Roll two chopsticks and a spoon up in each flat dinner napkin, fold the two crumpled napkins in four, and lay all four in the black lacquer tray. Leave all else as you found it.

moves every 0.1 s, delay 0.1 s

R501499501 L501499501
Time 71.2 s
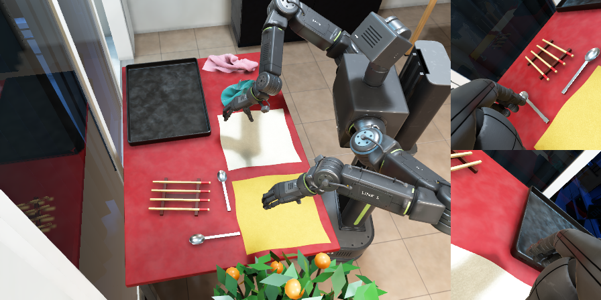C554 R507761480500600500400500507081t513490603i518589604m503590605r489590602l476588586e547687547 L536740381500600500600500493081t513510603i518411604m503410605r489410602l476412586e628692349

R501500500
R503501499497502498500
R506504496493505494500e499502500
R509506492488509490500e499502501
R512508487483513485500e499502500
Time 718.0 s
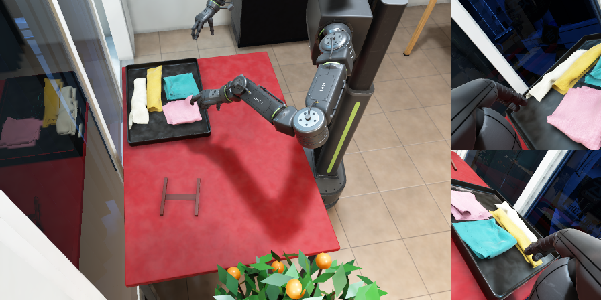C554 R472754600490595472422475443081t512490603i520589604m505589605r491534556l482533550e558705663 L478751487475595517596527489081t513510603i520412604m505410605r492466555l482467550e558700418

R515490508499507501500 L516495484500501501500i500499500
R514491507499507501500 L515495486500501501500
R513491507499506501500 L514495486500501501500
R513492506499506502500 L513495488500501501500
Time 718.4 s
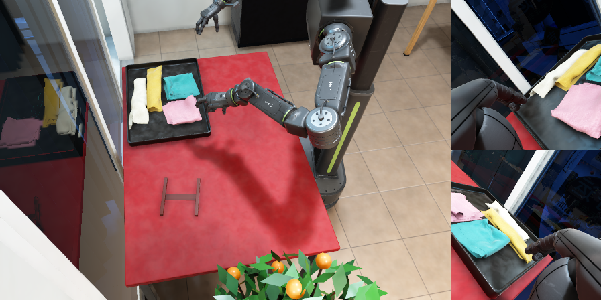C554 R477751603486595472417473450081t512490603i520589604m505589605r491534556l482533550e564702666 L483749482474595518595528488081t512511603i520411604m505410605r492466555l482467550e566696415

R512492506499505502500 L513495488500501501500
R511493505499505502500 L512496490500501501500
R510493505499505501500 L511497490
R509494504499504501500 L510497491500501501500
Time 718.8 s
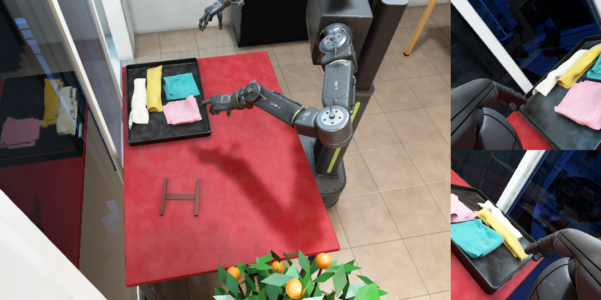C554 R480749604482594472415471456081t512490603i520589604m505589605r491534556l482533550e569700668 L487747478473595518595529487081t512511603i520411604m505410605r492466555l482467550e572693414

R509494504499504501500 L509497492
R508495503499503501500 L508497493
R507495503500503501500 L507497493
R506496503500503500500 L506498494
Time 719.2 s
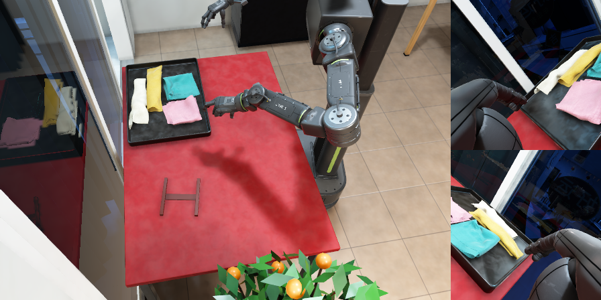C554 R483747606480594472414470460081t512490603i520589604m505589605r491534556l482533550e572698669 L489747475473594518594530486081t512511603i520411604m505410605r492466555l482467550e576691413

R505496502 L506498495500500501500
R504497502500502500500 L505498496
R504498501 L504498497
R503499501
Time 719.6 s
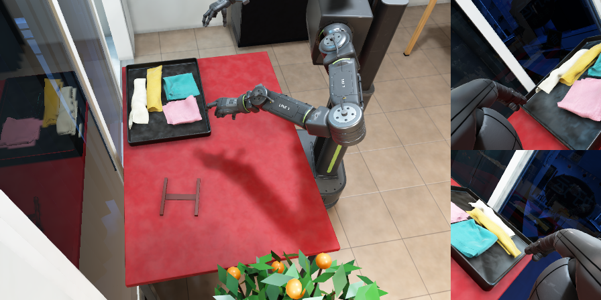C554 R484746606479594472413470462081t512490603i520589604m505589605r491534556l482533550e574698669 L491746473472594518594531486081t512511603i520411604m505410605r492466555l482467550e578689413

hold
hold
hold
R501499500
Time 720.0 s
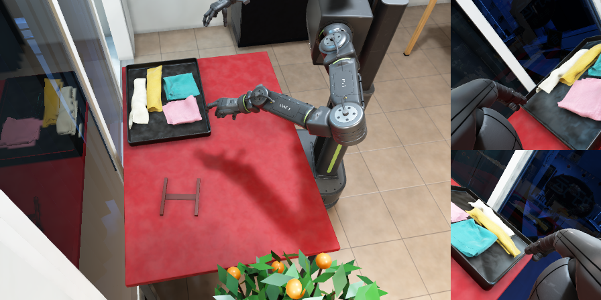C554 R484746607479594472413470462081t512490603i520589604m505589605r491534556l482533550e574698669 L491746473472594518594531486081t512511603i520411604m505410605r492466555l482467550e578689413

hold
hold
hold
hold
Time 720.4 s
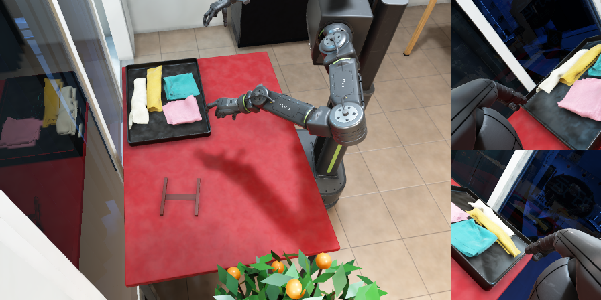C554 R484746607479594472413470462081t512490603i520589604m505589605r491534556l482533550e574698669 L491746473472594518594531486081t512511603i520411604m505410605r492466555l482467550e578689413

done
